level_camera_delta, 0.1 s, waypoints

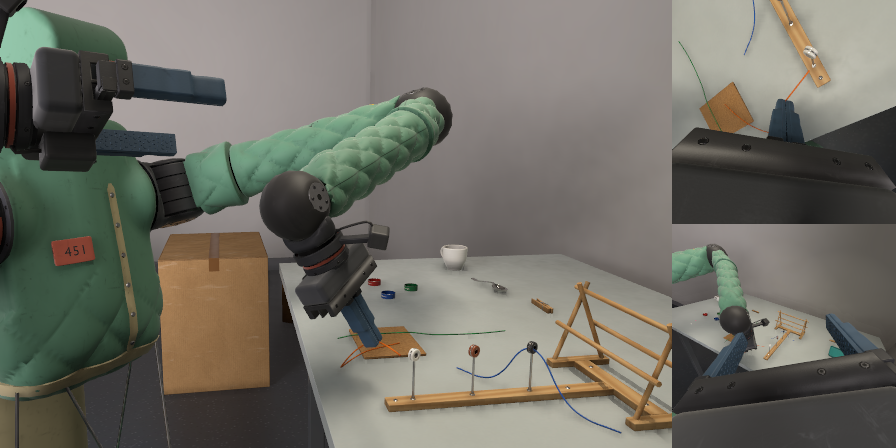R -132 -5 520, 83 7 56, 54 -37 -75, 110. L 47 279 766, 47 87 13, -51 39 -77, 0. Camera 1155, 0 16 99, 100 0 0

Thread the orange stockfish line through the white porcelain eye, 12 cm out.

R500500499500500500500 L503500498496493498501
